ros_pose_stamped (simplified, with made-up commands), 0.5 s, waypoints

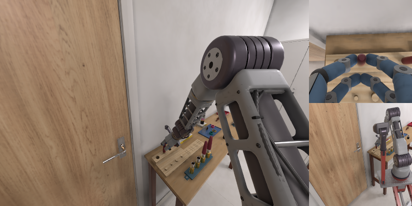R 844 118 97, 39 30 -87, 61 -79 0, 10, tips 18 -11 147, 18 15 146, -18 6 146, -18 -6 146. Base. Camera 279 191 617, 94 1 -34, 1 -100 0
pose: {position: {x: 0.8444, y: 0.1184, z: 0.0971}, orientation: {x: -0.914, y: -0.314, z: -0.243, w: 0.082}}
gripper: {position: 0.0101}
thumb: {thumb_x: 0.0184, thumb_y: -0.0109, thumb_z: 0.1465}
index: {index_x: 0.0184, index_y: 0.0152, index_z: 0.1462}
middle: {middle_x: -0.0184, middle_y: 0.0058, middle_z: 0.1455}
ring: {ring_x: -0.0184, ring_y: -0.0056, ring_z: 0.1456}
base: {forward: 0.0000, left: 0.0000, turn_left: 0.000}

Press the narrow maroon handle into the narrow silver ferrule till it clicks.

pose: {position: {x: 0.8154, y: 0.0480, z: 0.1571}, orientation: {x: -0.917, y: -0.308, z: -0.240, w: 0.084}}
gripper: {position: 0.0000}
thumb: {thumb_x: 0.0184, thumb_y: -0.0029, thumb_z: 0.1430}
index: {index_x: 0.0184, index_y: 0.0021, index_z: 0.1412}
middle: {middle_x: -0.0184, middle_y: -0.0053, middle_z: 0.1403}
ring: {ring_x: -0.0184, ring_y: 0.0054, ring_z: 0.1403}
base: {forward: 0.0001, left: -0.0001, turn_left: 0.000}
